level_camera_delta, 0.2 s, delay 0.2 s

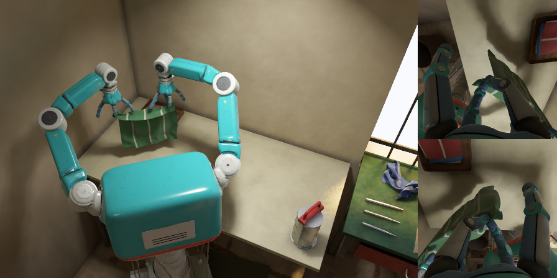R -185 1144 1370, 1 100 0, 38 -1 -92, 0, tips 0 -4 124, 75 0 122, 0 7 123, -83 0 119. L -414 1146 1306, 1 100 -1, -26 1 97, 0, tips 0 4 124, 75 0 122, 0 -4 124, -76 0 122. Base. Camera 1460, 0 71 71, 100 0 0

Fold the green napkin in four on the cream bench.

R500500500t500524483i501500500m500469474r498500498 L500500500t500475481i500500500m500531473r500500500 B500500500
